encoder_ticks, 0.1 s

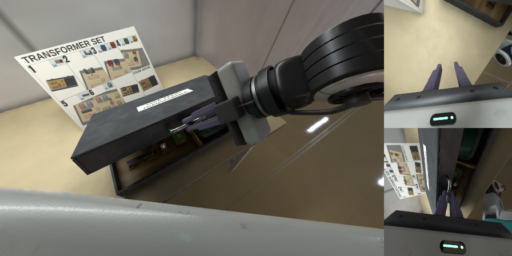R joints 116 41 -100 136 -92 43 -32, 340 32 1008, 22 63 -74, -64 -48 -60, 10. L joints 89 123 -67 126 104 -107 -18, 180 506 978, 0 0 -100, -38 -92 0, 40. Torso joints 307. Base. Head 6 54. Camera 142 7 1266, 58 6 -81, 10 -100 0
3370,2514,912,3596,1005,2541,1689,10,3057,3453,1288,3482,3230,827,1848,40,307,0,0,2048,2113,2667

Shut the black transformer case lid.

3347,2521,881,3627,948,2535,1722,7,3057,3453,1287,3482,3229,828,1848,40,308,0,0,2048,2113,2667
